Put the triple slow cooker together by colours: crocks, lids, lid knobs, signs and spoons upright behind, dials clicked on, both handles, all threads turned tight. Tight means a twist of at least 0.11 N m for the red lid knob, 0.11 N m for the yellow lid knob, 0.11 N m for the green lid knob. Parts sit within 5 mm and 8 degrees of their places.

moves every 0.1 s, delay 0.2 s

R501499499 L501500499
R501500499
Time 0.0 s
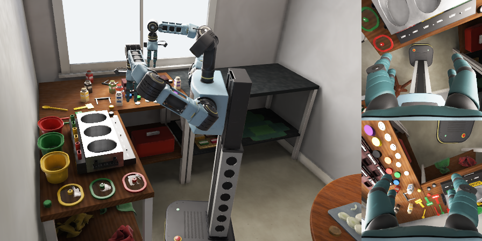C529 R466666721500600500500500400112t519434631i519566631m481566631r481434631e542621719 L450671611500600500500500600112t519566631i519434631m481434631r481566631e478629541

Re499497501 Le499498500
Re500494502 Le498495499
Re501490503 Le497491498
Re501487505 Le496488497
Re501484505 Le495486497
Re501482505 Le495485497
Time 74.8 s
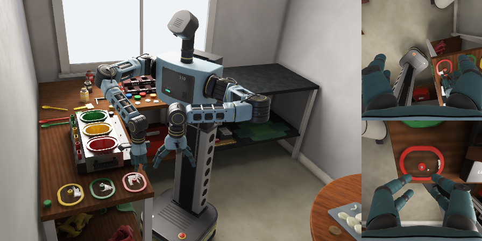C529 R463730544500600500463500593037t519473631i519527631m481527631r481474631e420646600 L504693503500600500401500487112t519576626i519425626m481425626r481575626e579634516

R500502501t500502500i500496500m500495499r500504500
R500508501t500511497i500483495m500482494r500517495
R500516501t500505499i500493498m500492498r500507498
R499525502t500514496i500480493m500480493r500520493
R499530502t500495502i500508503m500508503r500492503
R499531502i500509503m500510503r500491503
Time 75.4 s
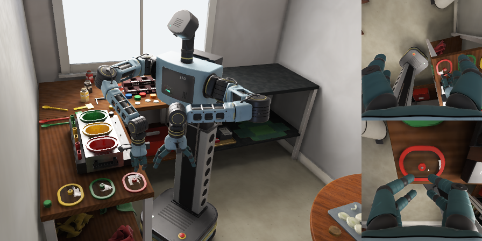C529 R464734544500600500463500593020t519480629i519517628m481516628r481484628e420648599 L504693503500600500401500487112t519576626i519425626m481425626r481575626e579634516

R500529502
R500525502
R500520501t500499500
R500516502
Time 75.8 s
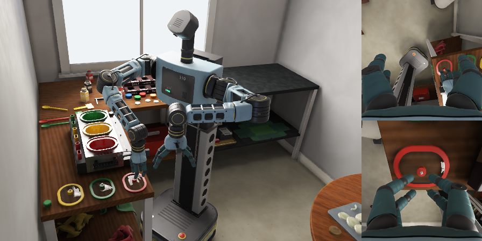C529 R463742544500600501463500593029t519476631i519522631m481522631r481478631e422653598 L504693503500600500401500487112t519576626i519425626m481425626r481575626e579634516

R500511501
hold
hold
hold
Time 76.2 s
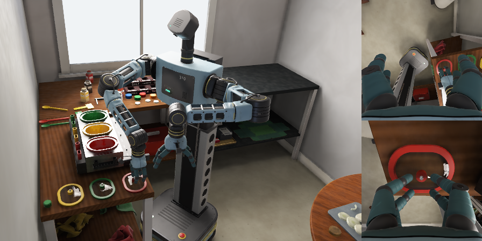C529 R463749544500600500463500593033t519475631i519524631m481524631r481476631e423656598 L504693503500600500401500487112t519576626i519425626m481425626r481575626e579634516

Rt500506500i500494500m500494500r500506500
Rt500512500i500488500m500488500r500511500
Rt500509500i500491500m500491500r500508500
Rt500509497i500485495m500485495r500515495
Rt500517492i500473486m500475487r500526487
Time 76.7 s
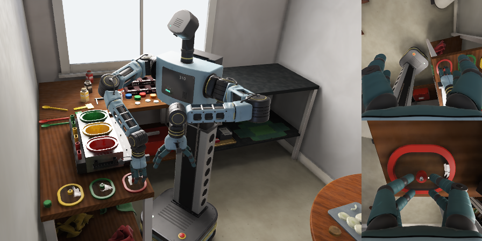C529 R463749544500600500463500593024t519480631i519521631m481520631r481480631e423656598 L504693503500600500401500487112t519576626i519425626m481425626r481575626e579634516

Rt500523487i500464477m500468479r500533479
R499499502i500465479m500476484r500525484
R500493502t500520491i500470484m500482490r500518490
R500484502t500513495i500479491m500490496r500510496
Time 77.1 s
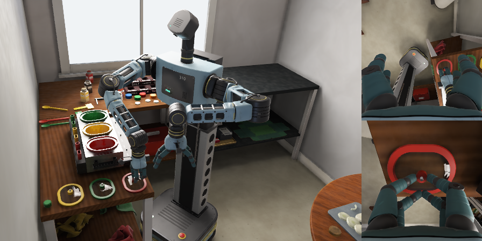C529 R463749544500600500463500593015t519484630i519516630m481505626r481495626e423657598 L504693503500600500401500487112t519576626i519425626m481425626r481575626e579634516

R500473501t500511497i500482493m500494498r500506498
R500463501500503500500e494477502
R499451501500510500500t500513496i500479492m500491496r500509496
R500442502500518500500t500515494i500476489m500487493r500513493
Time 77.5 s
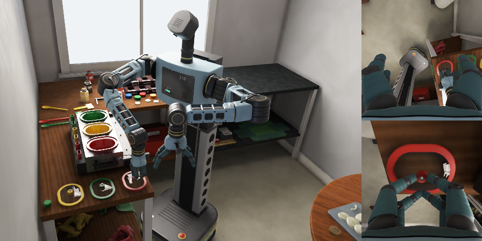C529 R463745544500600500463500593016t519484630i519516631m481506627r481495627e422654598 L504693503500600500401500487112t519576626i519425626m481425626r481575626e579634516

R499435502500526500500t500518492i500472486m500484491r500516491
R496432505500533500500t500520490i500469482m500481488r500519488
R487435512500539500500t500522489i500466480m500478486r500522486
R476442520500543500500t500524487i500463476m500475483r500525482
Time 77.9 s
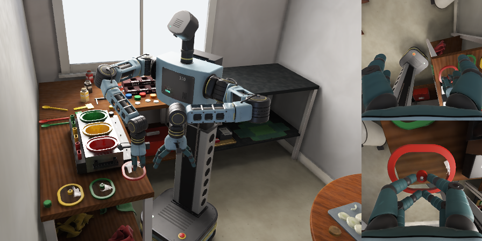C529 R463726544500600500482500598015t519485630i519516631m481506627r481495627e418641601 L504693503500600500401500487112t519576626i519425626m481425626r481575626e579634516

R463458529500545500500
R454473536501546499500t500523488
R448486541501547499500r500524483e472487550
R446494543501547499500
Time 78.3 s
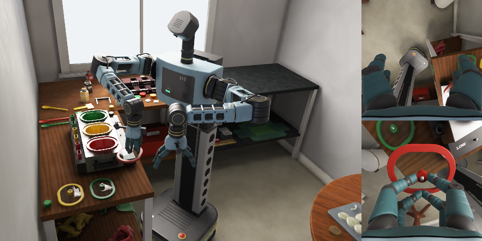C529 R455709550500600499528501596015t519485630i519516631m481505627r481495627e410632612 L504693503500600501401500487112t519576626i519425626m481425626r481575626e579634516

R444498544501545500500
R445500544501543500500
R446500542501538500500
R450501540501532500500
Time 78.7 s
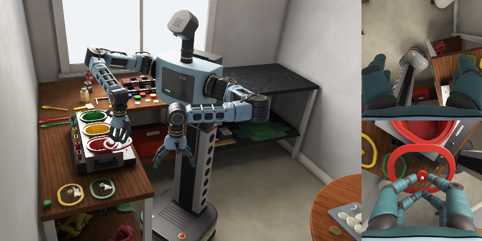C529 R437706562501600499571500570015t519485630i519516631m481505627r481495627e401630630 L504693503500600500401500487112t519576626i519425626m481425626r481575626e579634516

R457504535501524501500
R465509529501517501500
R477513520501510501500
R486514512
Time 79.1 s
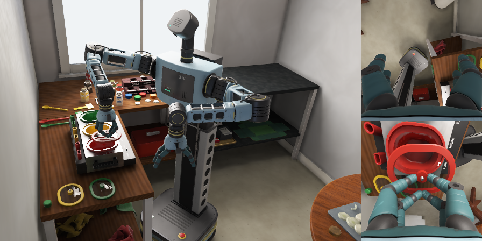C529 R421707573501600499591500542015t519485630i519516631m481505627r481495627e397633646 L504693503500600500401500487112t519576626i519425626m481425626r481575626e579634516

R494510505
R498505502
hold
hold
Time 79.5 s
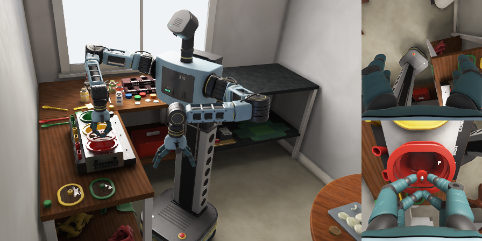C529 R416711577500600500593500536015t519485630i519516631m481505627r481495627e397634648 L504693503500600500401500487112t519576626i519425626m481425626r481575626e579634516

hold
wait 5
R502505500501500499500t500523489i500462475e500499495
R502511499501499498500e500502492
R502516499502499498500e500504489
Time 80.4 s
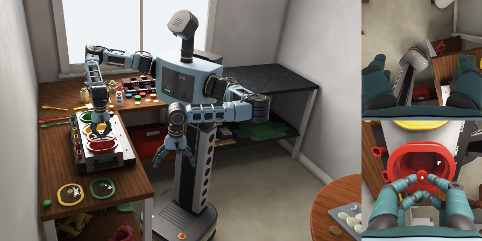C529 R416712577500600500593500536015t519485630i519516631m481505627r481495627e397634648 L504693503500600500401500487112t519576626i519425626m481425626r481575626e579634516

R501518499502499498500e500505489
R501517500
R501515501
R501513501
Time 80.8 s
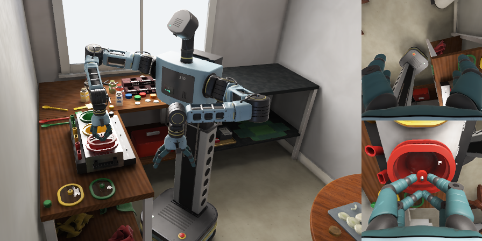C529 R416717576502600502593497537015t519485630i519516631m481505627r481495627e397636645 L504693503500600500401500487112t519576626i519425626m481425626r481575626e579634516

R501511501
R501507501
hold
hold
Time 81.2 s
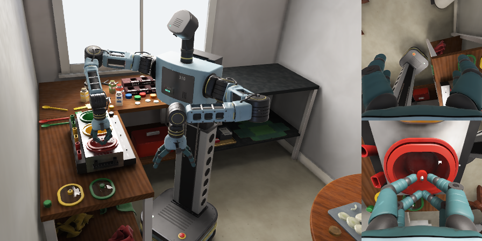C529 R416721576503600503593497537015t519485630i519516631m481505627r481495627e397637644 L504693503500600500401500487112t519576626i519425626m481425626r481575626e579634516

R502500502500492500500
R503499502500485500500
R503499502500485500500
hold
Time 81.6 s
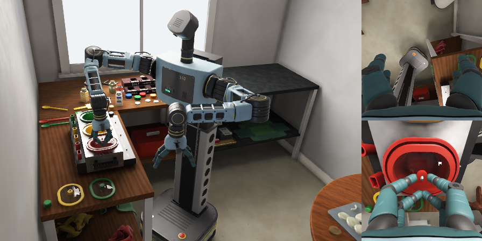C529 R416722576502600503591497541015t519485630i519516631m481505627r481495627e397637644 L504693503500600500401500487112t519576626i519425626m481425626r481575626e579634516

hold
hold
hold
Rt500517492i500469483m500481488r500519488
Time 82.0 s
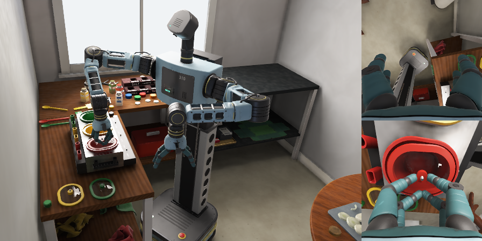C529 R417722577502600503587497550015t519485630i519516631m481505627r481495627e397637644 L504693503500600500401500487112t519576626i519425626m481425626r481575626e579634516

Rt500506498i500489496m500493497r500507497
R500498501t500499500i500501500m500501500r500499500
Rt500497500i500503500m500503500r500497500
R500497501t500495500i500505500m500505500r500495500
Rt500492500i500507500m500511502r500488502
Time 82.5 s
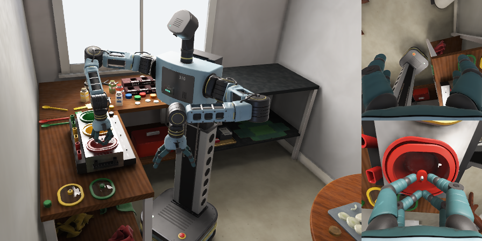C529 R417721577502600503586497550018t519483630i519518631m481507628r481494628e397637644 L504693503500600500401500487112t519576626i519425626m481425626r481575626e579634516

Rt500494501m500513503r500487503
R501498501t500497501i500502500m500511503r500488503
Rm500508502r500492502
hold
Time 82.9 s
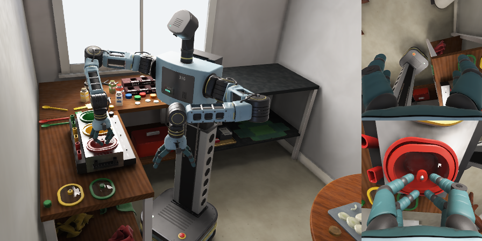C529 R417721577502600503586497550032t519476631i519524631m481517629r481483630e397637644 L504693503500600500401500487112t519576626i519425626m481425626r481575626e579634516

hold
R500493500t499497500i500503500m500505500r500495500
R500485500
R501474498m500504500
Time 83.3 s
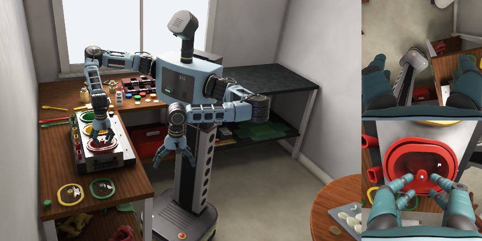C529 R417721577502600503586497550031t519476631i519524631m481522631r481478631e397637644 L504693503500600500401500487112t519576626i519425626m481425626r481575626e579634516

R502467494500498500500
R505469479500493500500
R509476463499487500500
R512486447499480500500
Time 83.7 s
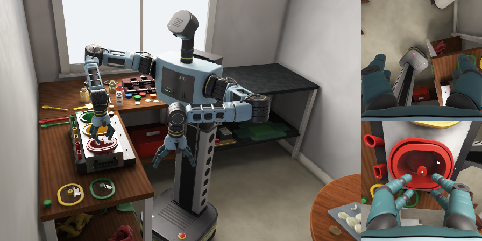C529 R417714576502600503586497551037t518473631i519527631m481526631r481474631e397635645 L504693503500600500401500487112t519576626i519425626m481425626r481575626e579634516

R514493438499473500500e515498439
R514498434499467500500
R515502433498464501500
R515511435497462501500
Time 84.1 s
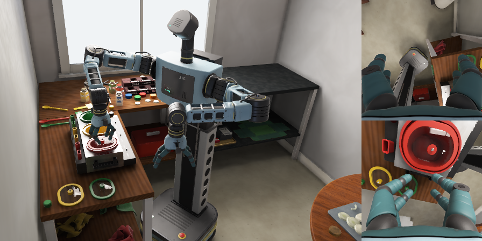C529 R421708559502600503572497569037t518473631i519527631m481527631r481473631e402633626 L504693503500600500401501487112t519576626i519425626m481425626r481575626e579634516

R514520439497462500500
R512532449497464500500
R509541461497469500500
R506544475497475501500
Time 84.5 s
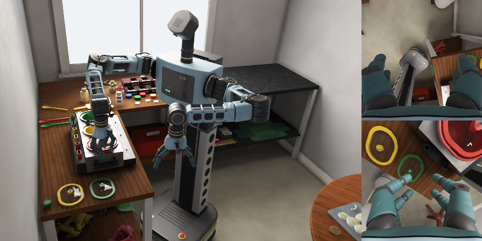C529 R426712538501600502538497592037t518473631i519527631m481527631r481473631e412639608 L504693503500600500401500487112t519576626i519425626m481425626r481575626e579634516

R503542486498481501500
R501534494498487501500
R500525498499491501500
R500514500
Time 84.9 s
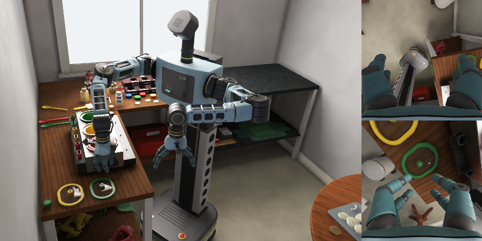C529 R429725529501600501511499599037t518473631i519527631m481527631r481473631e418648601 L504693503500600500401500487112t519576626i519425626m481425626r481575626e579634516

R500507501
hold
hold
hold
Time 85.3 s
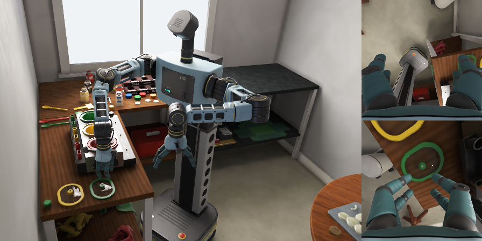C529 R429730529500600501505499600037t518473631i519527631m481527631r481473631e419650601 L504693503500600500401500487112t519576626i519425626m481425626r481575626e579634516

hold
hold
hold
R499499502
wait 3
R500505502t500501500i500499500
R500511502t500507498i500489497m500490498r500510498
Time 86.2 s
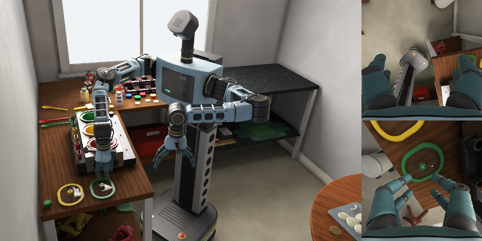C529 R428730529500600500506500600037t518473631i519527631m481527631r481473631e419650601 L504693503500600500401500487112t519576626i519425626m481425626r481575626e579634516

R500521503t500502500i500498500m500498500r500502500
R499528503499501499500t500509498i500486496m500487497r500514497
R499531503t500498501i500503501m500502501r500498501
R499531503m500503501r500497501
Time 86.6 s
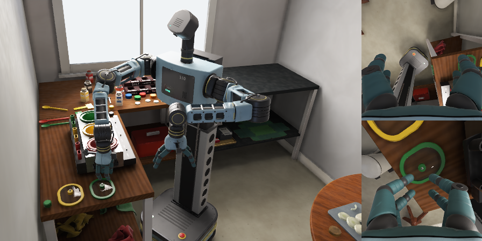C529 R428734529500600501506499600028t518477631i519522630m481522630r481478630e419652600 L504693503500600500401500487112t519576626i519425626m481425626r481575626e579634516

R500527502
R500523502
R500518502
R501513502
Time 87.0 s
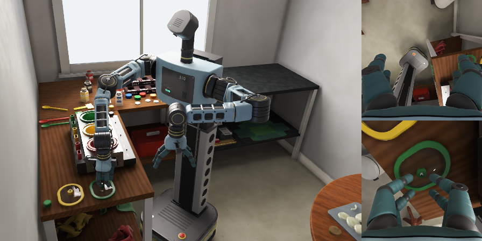C529 R428744529501600500506500600031t518476631i519523631m481523631r481477631e421658600 L504693503500600500401500487112t519576626i519425626m481425626r481575626e579634516

R500508502
hold
hold
hold
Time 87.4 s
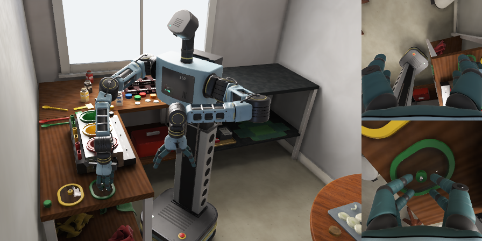C529 R428749529501600500506500600032t518476631i519524631m481524631r481476631e423661599 L504693503500600500401500487112t519576626i519425626m481425626r481575626e579634516

hold
Rt500512500i500489500m500488500r500512500
Rt500507498i500490497m500490497r500510497
Rt500516494i500476491m500476491r500524491
Rt500523489i500465481m500467481r500534481
Rt500524488i500465480m500469481r500532481
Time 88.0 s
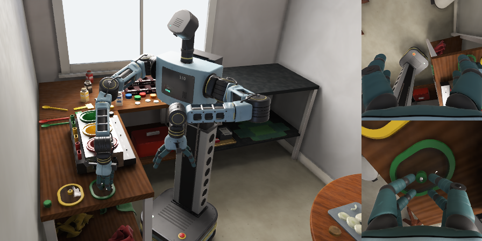C529 R428749529501600500506500600019t518482631i519517631m481516630r481484630e423661599 L504693503500600500401500487112t519576626i519425626m481425626r481575626e579634516

Rt500524489i500466480m500477486r500523486
R501495501
R500488501
R500478501500499501500i500465479r500522485
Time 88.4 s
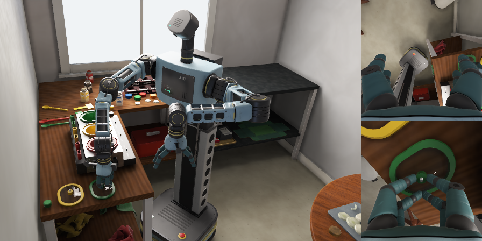C529 R428749529501600500506500600015t518484629i519515630m481505626r481495626e423661599 L504693503500600500401500487112t519576626i519425626m481425626r481575626e579634516

R500467502500497501500
R501456502500489500500
R500448502500478500500
R500444502500467500500
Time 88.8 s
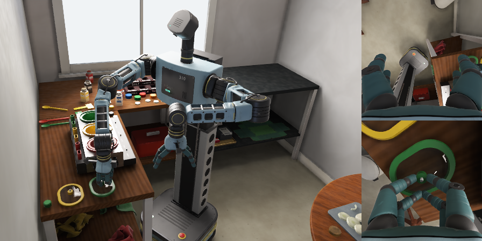C529 R428742529500600500505500600015t518484629i519516630m481505626r481495626e420656600 L504693503500600500401500487112t519576626i519425626m481425626r481575626e579634516

R499445502500459500500
R498448503500455500500
R495452506501453500500e494477506
R491457510501453500500e492479510
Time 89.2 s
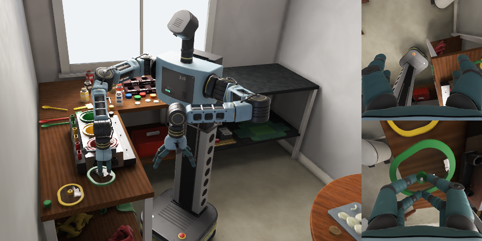C529 R428727529500600499475501597015t518484629i519516630m481505626r481495626e417649602 L504693503500600500401500487112t519576626i519425626m481425626r481575626e579634516

R486463515501453500500e489483515
R481471520500453499500e486487518
R477478524500453499500
R473486527500453500500
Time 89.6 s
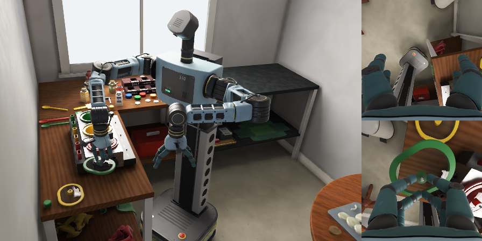C529 R425713531500600500430500572015t518484629i519516630m481505626r481495626e413642606 L504693503500600500401500487112t519576626i519425626m481425626r481575626e579634516

R471491528500453500500
R469496530500453500500
R468497531501453500500
R467499532501454500500
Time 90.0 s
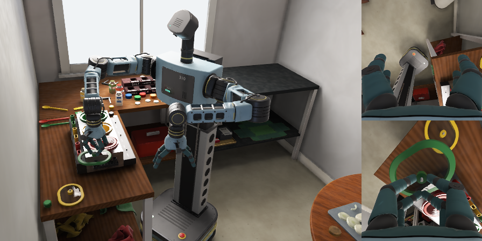C529 R417707539500600500404500527015t518484629i519516630m481505626r481495626e407639614 L504693503500600500401500487112t519576626i519425626m481425626r481575626e579634516

R466499533500455500500
R466499533500458500500
R468499532500463500500
R472499527500471500500
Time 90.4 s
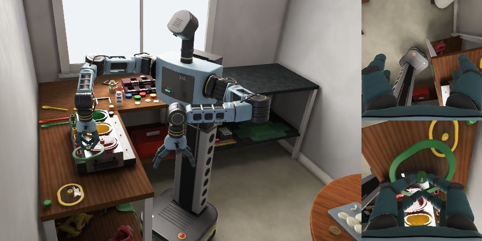C529 R405707549501600500405501470015t518484629i519516630m481505626r481495626e401640626 L504693503500600500401500487112t519576626i519425626m481425626r481575626e579634516

R479499521501480500500
R486499514500488500500
hold
R498499504
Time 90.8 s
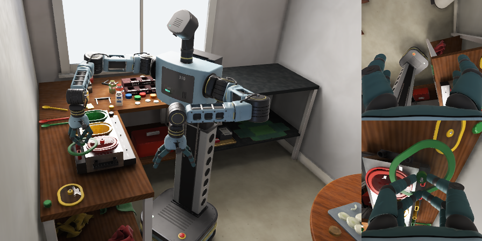C529 R395707557501600501419501442015t518484629i519516630m481505626r481495626e398641633 L504693503500600500401500487112t519576626i519425626m481425626r481575626e579634516

hold
hold
hold
hold
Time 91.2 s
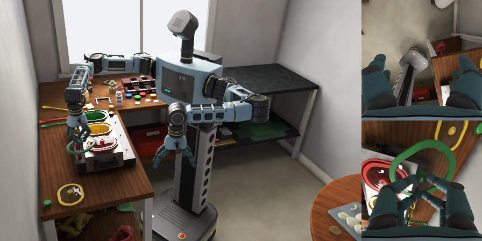C529 R394707558500600500421501439015t518484629i519516630m481505626r481495626e398641634 L504693503500600500401500487112t519576626i519425626m481425626r481575626e579634516

hold
hold
R501499500
hold
hold
R501499501
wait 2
B500500498
B500502490
B501504479
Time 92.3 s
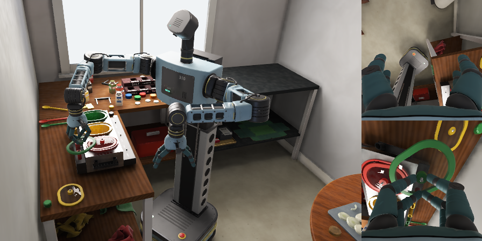C529 R394707558500600500420501439015t518484629i519516630m481505626r481495626e398641634 L503693503500600500401500487112t519576626i519425626m481425626r481575626e579634516

B501506467
B502507456
B502508447
B502510439
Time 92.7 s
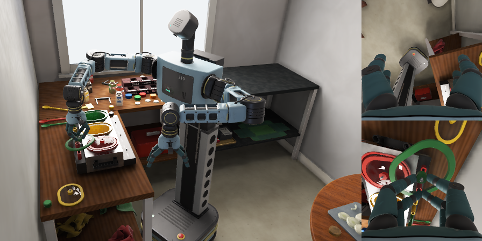C529 R390707568500600500415501447015t518484629i519516630m481505626r481495626e401641643 L494693503500600500400500496112t519576626i519425626m481425626r481575626e570634509

Rt501522490i500465478 B502511432
B503512426
B503513422
B503513420
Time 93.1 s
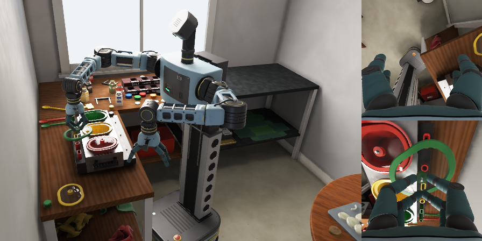C529 R383707591501600500407501464015t519484630i519515630m481505626r481495626e408641663 L472693508501600500401500516112t519576626i519425626m481425626r481575626e548634499

B503513419
B504513420
B503513423
B503512428
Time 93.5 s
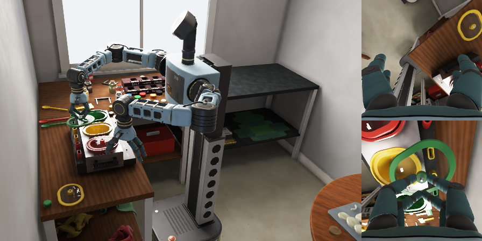C529 R381707621501600500401501487015t519484630i519515630m481505626r481495626e423641684 L448693518501600500408501538112t519576626i519425626m481425626r481575626e520634492

B502511433
B502510440
B502508449
B502506459
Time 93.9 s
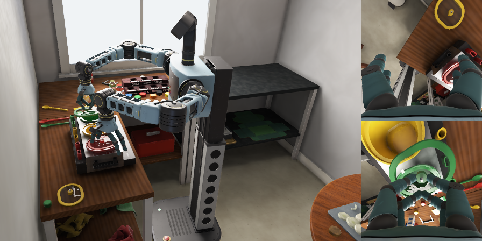C529 R385707645501600500400501507015t519484630i519515630m481505626r481495626e438641699 L430693531501600500417501556112t519576626i519425626m481425626r481575626e495634491

B501505470
B501503481
hold
hold
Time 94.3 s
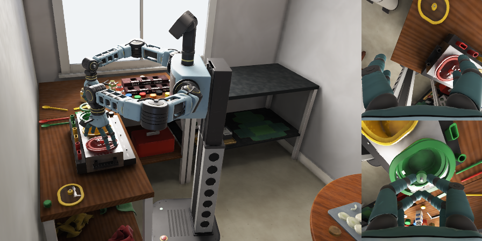C529 R388707656501600500401501516015t519484630i519515630m481505626r481495626e446641704 L423693538501600500423501563112t519576626i519425626m481425626r481575626e485634492

hold
R501503496500499501500 B500500499
R500507493500498501500
R500511493
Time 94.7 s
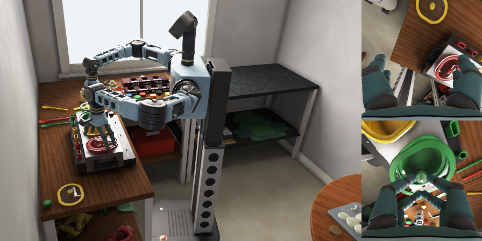C529 R388707656500600500401500517015t519484630i519515630m481505626r481495626e447641705 L422693539501600500423500564112t519576626i519425626m481425626r481575626e483634492

R501512496
R501509498
Rt499522490i501464478
hold
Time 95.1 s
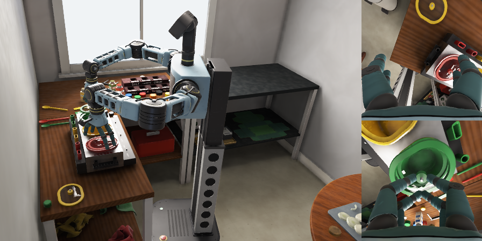C529 R388711655500600500401500516015t519484630i519515630m481505626r481495626e446642704 L422693539501600500423500564112t519576626i519425626m481425626r481575626e483634492

Ri501465477
hold
hold
R502506501499500501500
